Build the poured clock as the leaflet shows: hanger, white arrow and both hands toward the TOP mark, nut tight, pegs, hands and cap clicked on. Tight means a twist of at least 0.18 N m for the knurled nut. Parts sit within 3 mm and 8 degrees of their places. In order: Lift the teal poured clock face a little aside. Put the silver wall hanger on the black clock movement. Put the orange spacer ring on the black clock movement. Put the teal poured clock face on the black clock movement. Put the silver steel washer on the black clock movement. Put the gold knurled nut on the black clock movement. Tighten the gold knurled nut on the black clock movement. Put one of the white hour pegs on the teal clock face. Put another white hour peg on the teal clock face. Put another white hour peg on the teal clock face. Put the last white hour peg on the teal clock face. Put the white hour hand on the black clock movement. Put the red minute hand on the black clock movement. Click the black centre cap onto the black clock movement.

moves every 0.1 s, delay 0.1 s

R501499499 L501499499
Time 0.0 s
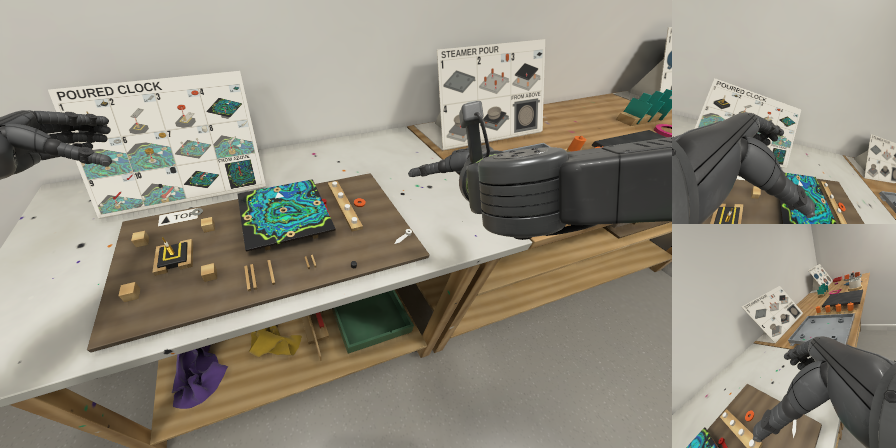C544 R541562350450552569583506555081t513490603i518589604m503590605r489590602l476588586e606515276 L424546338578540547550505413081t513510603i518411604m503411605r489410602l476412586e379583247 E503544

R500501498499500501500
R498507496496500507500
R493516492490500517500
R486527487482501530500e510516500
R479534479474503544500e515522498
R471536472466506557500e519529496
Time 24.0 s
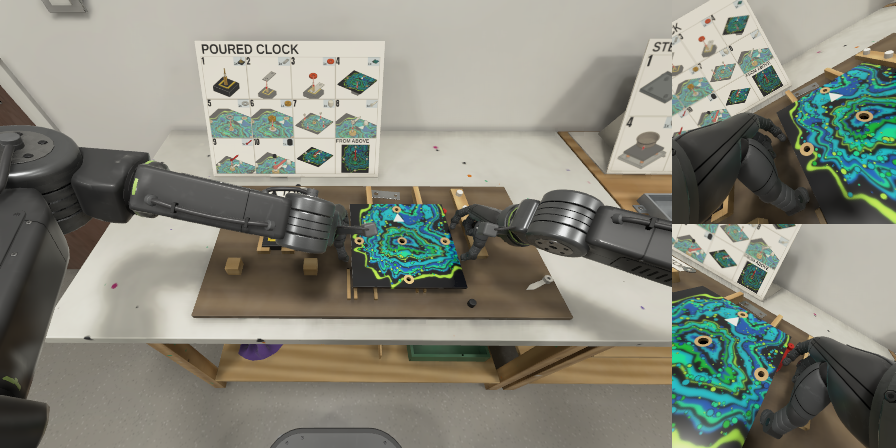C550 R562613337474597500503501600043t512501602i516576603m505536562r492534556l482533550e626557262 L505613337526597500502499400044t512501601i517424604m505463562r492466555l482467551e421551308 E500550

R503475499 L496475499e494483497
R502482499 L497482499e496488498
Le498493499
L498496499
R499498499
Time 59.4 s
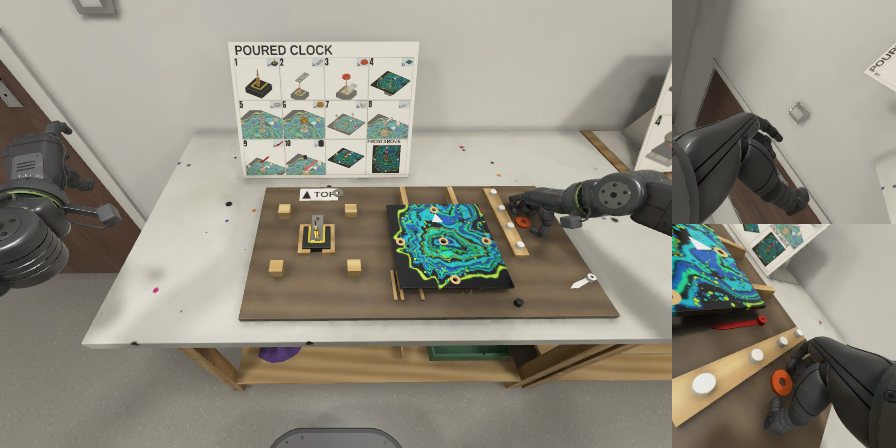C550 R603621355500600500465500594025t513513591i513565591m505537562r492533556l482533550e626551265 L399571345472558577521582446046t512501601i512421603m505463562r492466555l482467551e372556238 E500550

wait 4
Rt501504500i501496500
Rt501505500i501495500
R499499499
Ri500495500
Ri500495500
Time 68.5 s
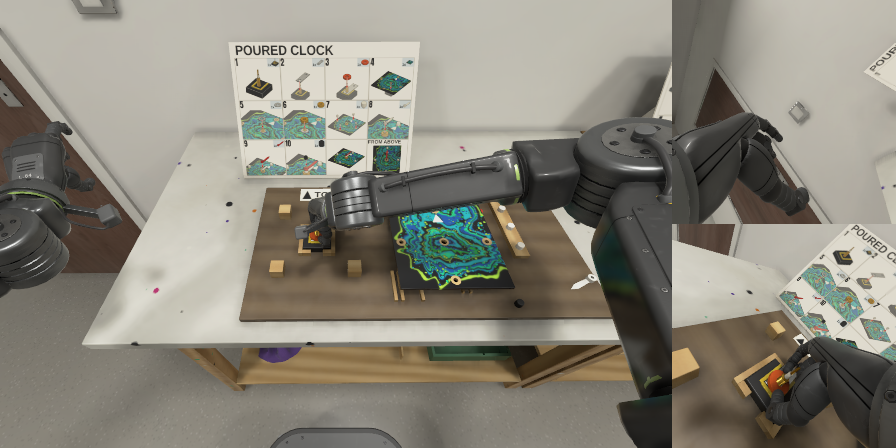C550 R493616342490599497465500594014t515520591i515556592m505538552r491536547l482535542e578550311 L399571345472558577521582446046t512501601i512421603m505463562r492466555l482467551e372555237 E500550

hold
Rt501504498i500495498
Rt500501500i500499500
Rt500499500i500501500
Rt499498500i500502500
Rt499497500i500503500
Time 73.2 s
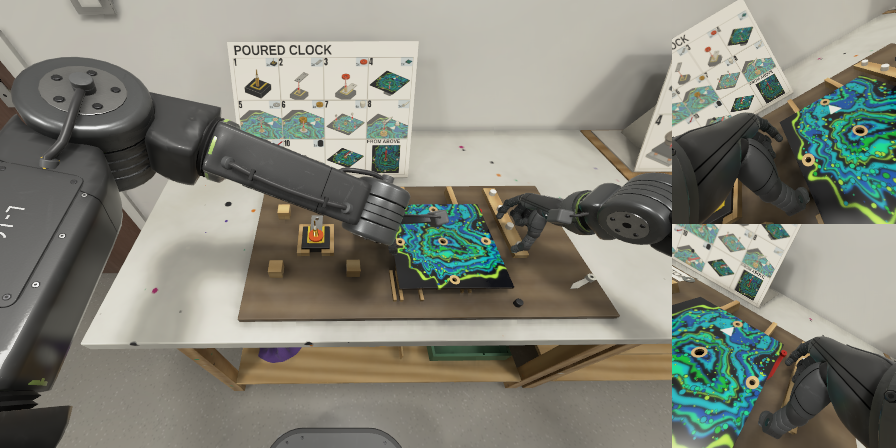C550 R582608338474596500501500600046t513500602i513579603m505536562r491534555l482533550e630552249 L526607337525597500504499400046t512501602i512421603m505463562r492466555l482467551e445538312 E500550

R498499499 L498500499
R497498499 L497500499
hold
R497499499
R498499499
hold
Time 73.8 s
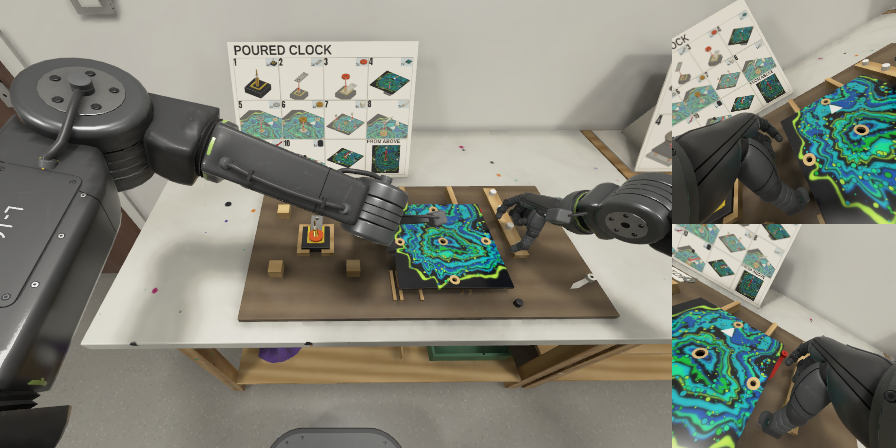C550 R582607338474596500501500600046t513500602i513579603m505536562r491534555l482533550e630552250 L526607337526597500504499400046t512501602i512421603m505463562r492466555l482467551e444538312 E500550

hold
R498505497 L498505498
R496511496 L497511497
R496516496 L497516497
R497516497 L498517498500501499500
R497515498 L500515499
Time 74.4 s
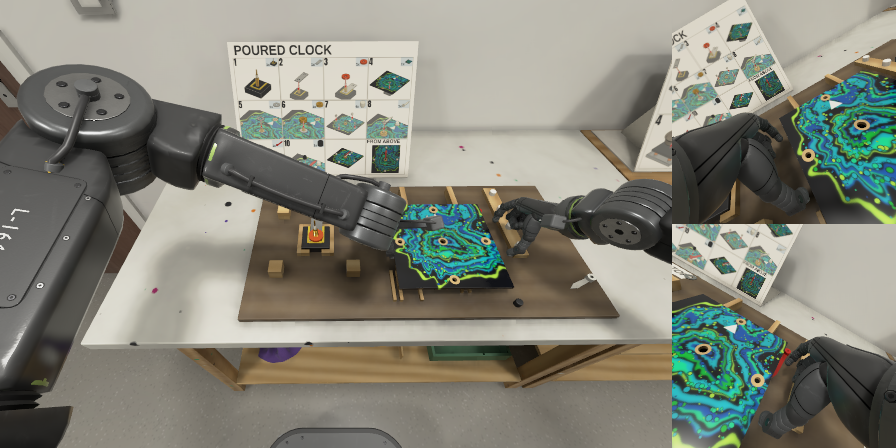C550 R581610337474596500501500600046t513500602i513579603m505536562r491534555l482533550e629552250 L525610336525597500504499400046t512501602i512421603m505463562r492466555l482467551e444540313 E500550

R496512498 L501512499
R495508499500501499500 L503508499500500500500
R494504499 L504504499
R494501499t499500500 L504501499
R494500499500500500500 L504500499e507499500
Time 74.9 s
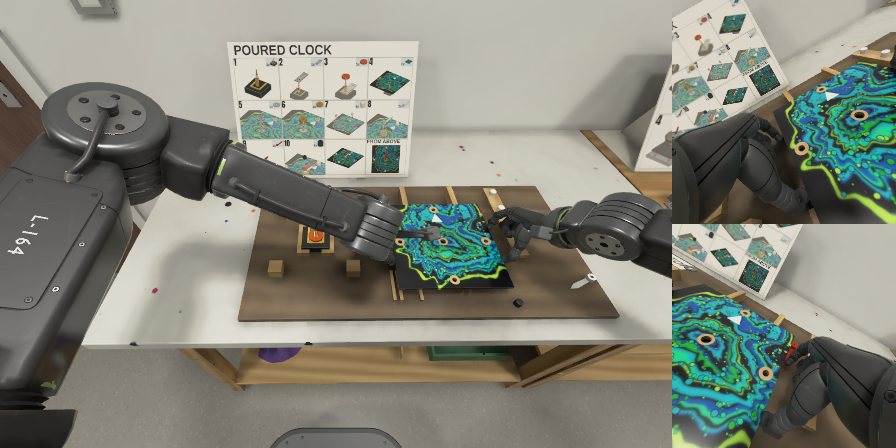C550 R580615337474597500502501600046t512500602i513579603m505536562r491534555l482533550e629552252 L526615336526597500504499400046t512501601i512421603m505463562r492466555l482467551e445544313 E500550

R493499499 L505500499
R493499499t503500500 L505500499
Li502500500
R495499499t506500500 L503499499t505500501
Rt507499500i503499500 Lt507500500
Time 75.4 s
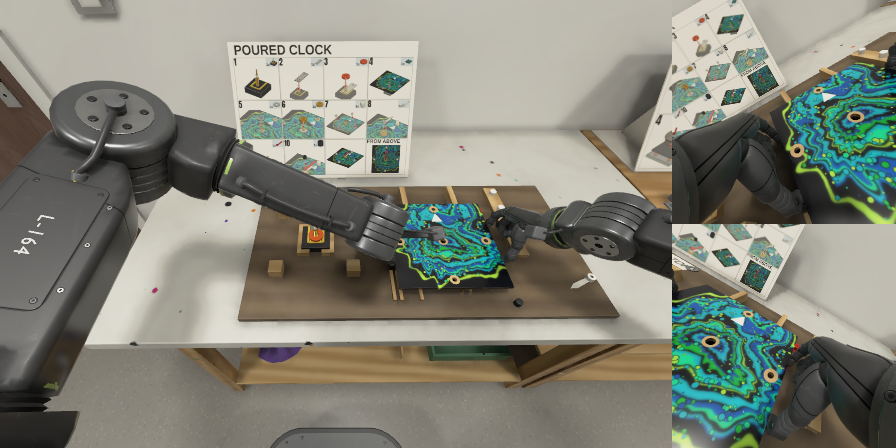C550 R578615337474597500502501600045t507500601i510580602m505536562r491534555l482533550e629552253 L527615336526597500504499400046t508500601i510421602m505463562r492466555l482467551e447543313 E500550

Rt509499500 Li504501500
Ri504499500 Lt508500500
Rt510499500 Lt509500500i505501500
R496496499t511500500i505499501 L503497498
R496492499t512500500 L503493498t510500501i505501501
R495485498i505499501 L503485498t511500500i505501501
R495478498t512499500 L503477498
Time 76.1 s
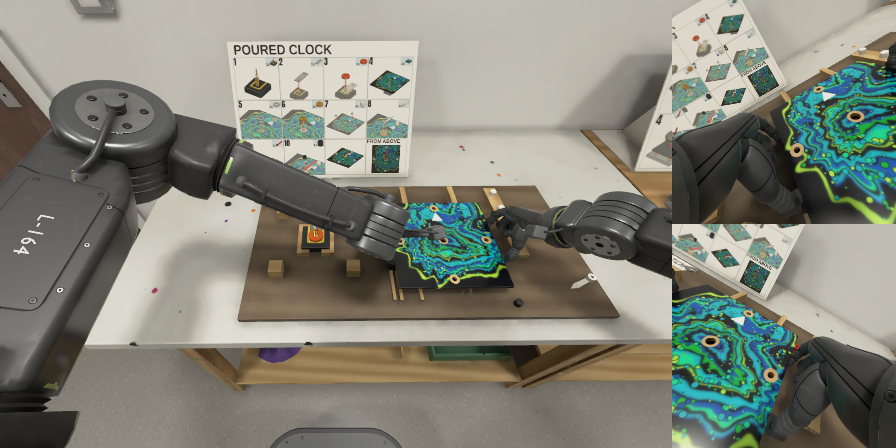C550 R579615337474597500502501600045t508500601i511580602m505536562r491534555l482533550e629552252 L527615336526597500504499400045t508500601i511420602m505463562r492466555l482467551e447543313 E500550

R493471499t511499500i505498501 L501470498i505502501
R489466499 L497466498t511500500i505502501e495478496
R478469500 L487469500t512501500
R463476502500498500500i505498501 L472476501500500499500t511500500
R448485504 L457485502500499499500i505503501
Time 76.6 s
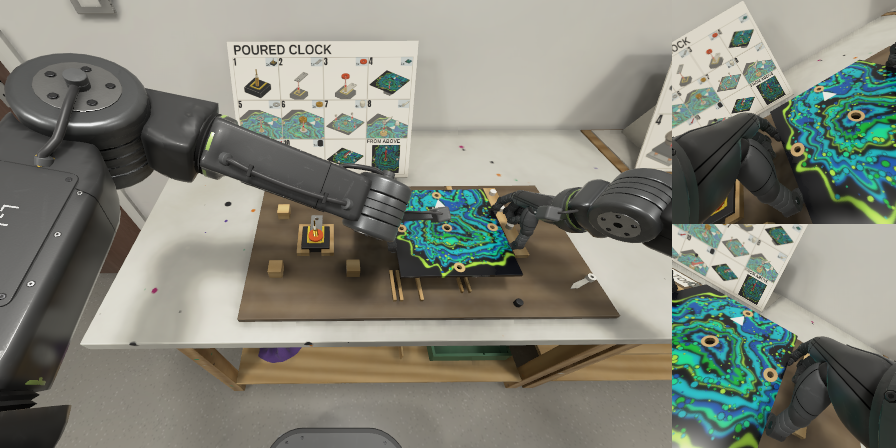C550 R577604337474597500503501600045t508500601i512580602m505536562r491534555l482533550e629551251 L525604336526597500504499400045t509500601i512420602m505463562r492466555l482467551e443536312 E500550

R439492505i505497501e486487546 L448492503e452494490
R435496505500498500500t511500501 L445497503500499500500e450495487
R435498504 L444498502t511499500e449495483
R435499503500498501500t512501500 L444499502500499500500i505503501e449498480
R434499503500498501500 L444498502e448500476
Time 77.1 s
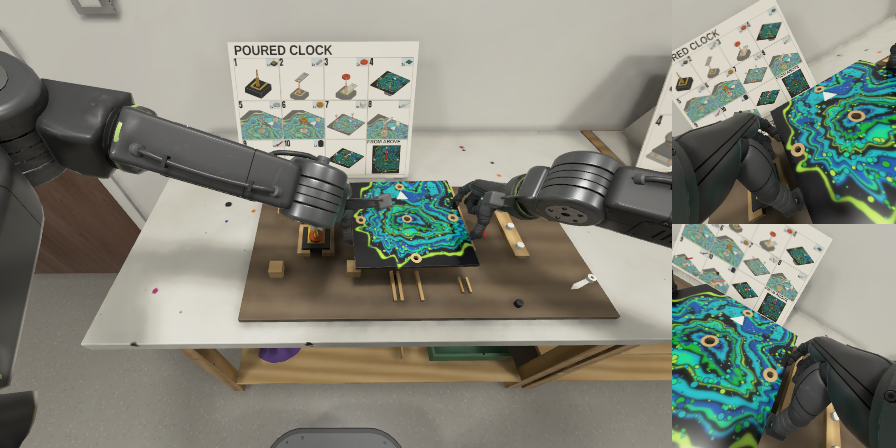C550 R557601339475597499501501600045t509500602i512579602m505536562r491534555l482533550e624547267 L505601338526597501506499400045t509499601i512421602m505463562r492466555l482467551e424533307 E500550

R434499504500497501500 L444499502500499500500e449500473
R434499504t510500500 L444498502t510499501
R436499504i505497501 L446499502500499500500
R441501502e459497544 L451500502t511499500
R448502502t509500500 L458502502i505504501
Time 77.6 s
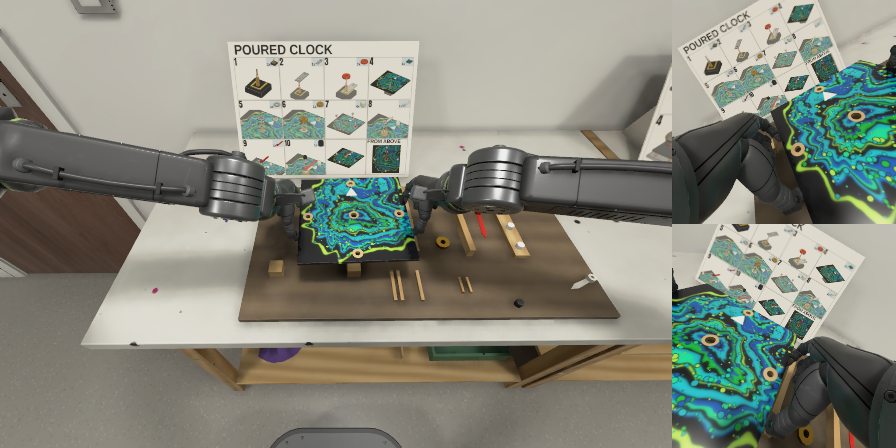C550 R533601342475597499499501600044t509501601i512580602m505536562r491534555l482533550e612544287 L481601339526597501508499400044t509499602i513420602m505463562r492466555l482467551e402534295 E500550

R456504501 L466504501
R466504500i505496500 L476504501t510500500
R478502499 L488502500t509500500
hold
Ri505496501 Li505505501
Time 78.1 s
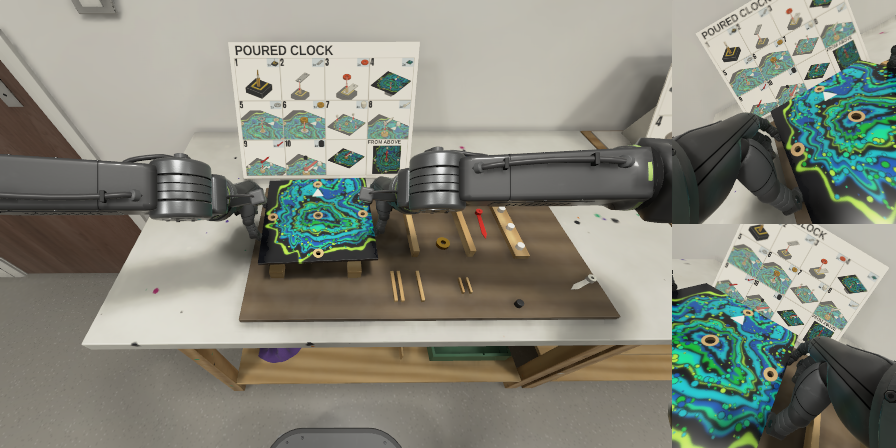C550 R518603343475597499499501600044t509501601i513579602m505536562r491534555l482533550e601545298 L466603340526597501509498400044t509498601i513420602m505463562r492466555l482467551e392537286 E500550

hold
hold
R495500497500498500500 L505500498
R496502497i505495502 L505502497
R496505496t509500500 L506504496
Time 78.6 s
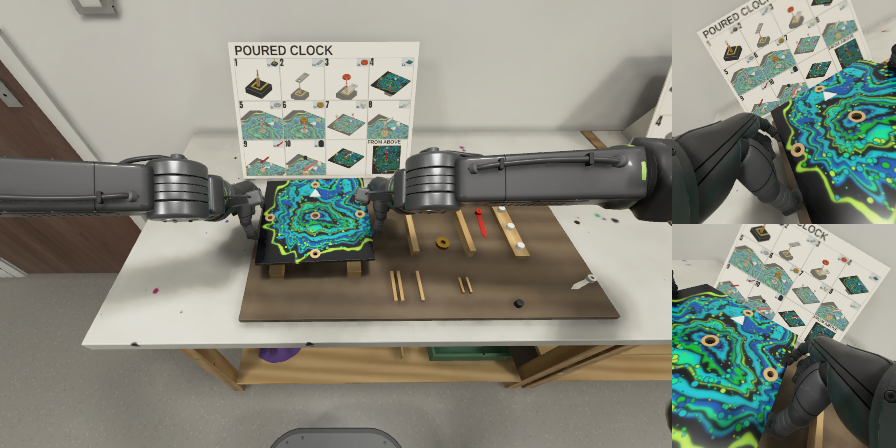C550 R517603343475597499499501600044t509501601i513579602m505536562r491534555l482533550e600545298 L465603340526597501509498400044t508499601i513421603m505463562r492466555l482467551e391537285 E500550

R496506497 L506505496
R496507497 L506506497
R496507498 L505506498t509499501e505500505
R496507498t508500500 L505506499
R496507498t509500500 L505506499t508499500
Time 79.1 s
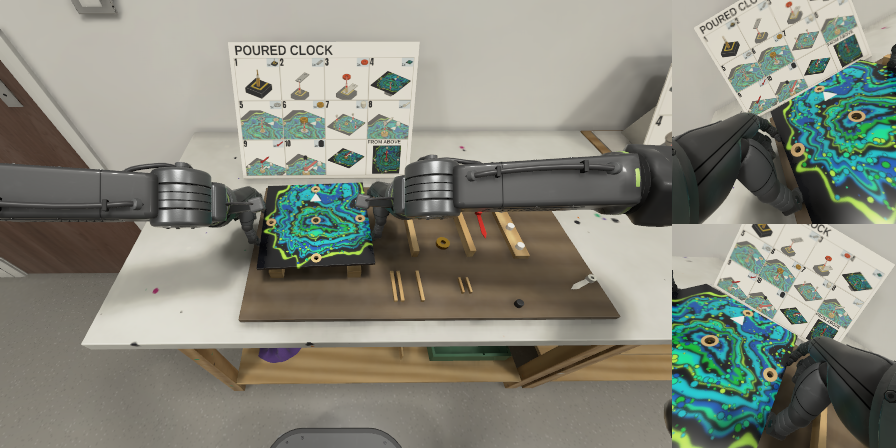C550 R517606343475597499498501600044t509501601i513579603m505536562r491534555l482533550e600546298 L466606340526597501509498400044t509499602i513421603m505463562r492466555l482467551e391538286 E500550

R496506498 L505506499
R496506498 L505506498t508500500
R496507498e497500503 L505506498i505505500
R496507498e497500503 L505506498
R495505498t509501500i505496500e497500503 L505505499
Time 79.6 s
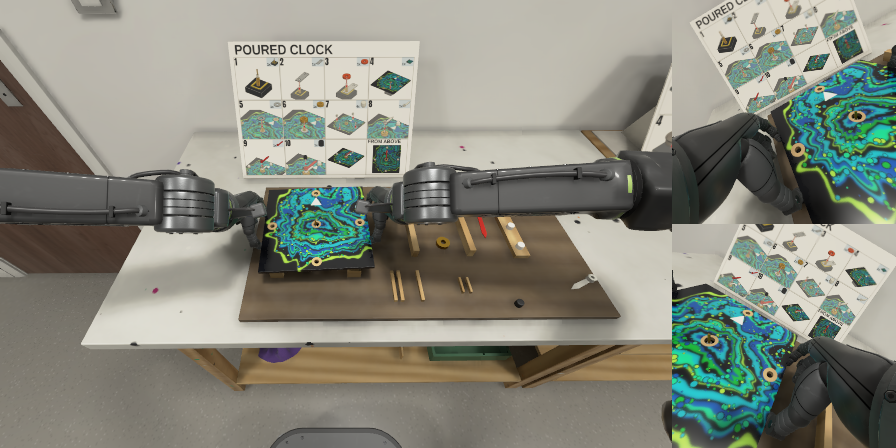C550 R517609343475597499498501600044t509501601i513579603m505536562r491534555l482533550e600548299 L466609340526597501509498400044t509499602i513421602m505463562r492466555l482467551e392539286 E500550

Lt507500500
Rt509501500
Li505504501
hold
Rt508501500 Li505503501
R496500498
R495502498 L505501499t507500500
R495504498t508501500 L504503499
